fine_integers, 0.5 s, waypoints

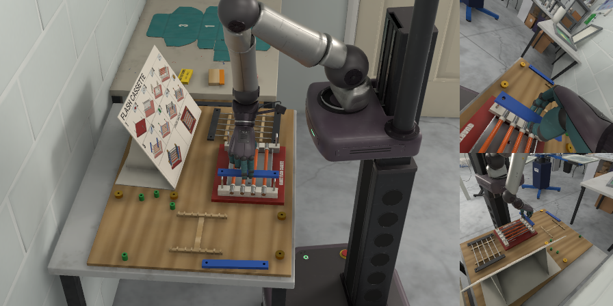R 323 10 119, 0 -1 -100, 18 98 -1, 18, tips 15 28 125, 24 61 125, 7 62 125, -10 42 56, -22 41 51. Base. Camera 482 1424 1345, -6 -77 -63, -100 9 -1
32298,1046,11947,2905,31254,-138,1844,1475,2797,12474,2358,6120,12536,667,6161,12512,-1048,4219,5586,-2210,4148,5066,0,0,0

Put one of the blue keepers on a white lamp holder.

32319,1099,10540,2962,31241,-163,396,1815,5294,11674,2199,4924,12136,574,5008,11964,-1070,4240,5572,-2137,4064,5108,5,5,0
